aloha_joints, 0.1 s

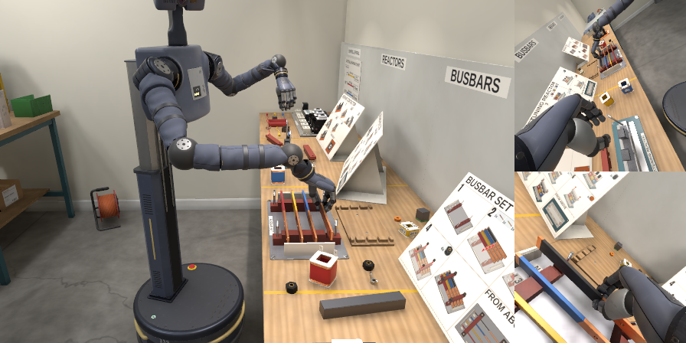R joints 44 38 -49 76 59 -49 -5, 640 -224 922, 2 5 -100, 87 48 4, 1, tips 15 40 124, 20 56 126, 4 54 125, -13 51 122, -28 52 109. L joints -14 63 33 121 98 -87 -36, 371 369 1122, 0 0 -100, -54 84 0, 24, tips 15 -27 124, 21 -66 125, 4 -66 125, -12 -67 121, -28 -69 109. Torso joints 819. Base. Camera 765 -1333 1464, -27 89 -36, 96 29 -1
[-0.249, 1.108, 0.578, 2.109, 1.711, -1.525, -0.623, 0.25, 0.015, -0.027, 0.124, 0.021, -0.066, 0.125, 0.004, -0.066, 0.125, -0.012, -0.067, 0.121, -0.028, -0.069, 0.109, 0.761, 0.663, -0.861, 1.328, 1.032, -0.859, -0.079, 0.01, 0.015, 0.040, 0.124, 0.020, 0.056, 0.126, 0.004, 0.054, 0.125, -0.013, 0.051, 0.122, -0.028, 0.052, 0.109, 0.819, 0.000, 0.000, 0.000]

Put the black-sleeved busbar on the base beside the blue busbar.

[-0.251, 1.105, 0.583, 2.110, 1.710, -1.528, -0.624, 0.25, 0.015, -0.028, 0.124, 0.021, -0.066, 0.125, 0.004, -0.067, 0.125, -0.012, -0.068, 0.122, -0.028, -0.069, 0.109, 0.760, 0.662, -0.862, 1.329, 1.028, -0.854, -0.081, 0.00, 0.015, 0.061, 0.115, 0.020, 0.040, 0.119, 0.004, 0.051, 0.124, -0.012, 0.048, 0.120, -0.028, 0.052, 0.109, 0.819, 0.000, 0.000, 0.000]
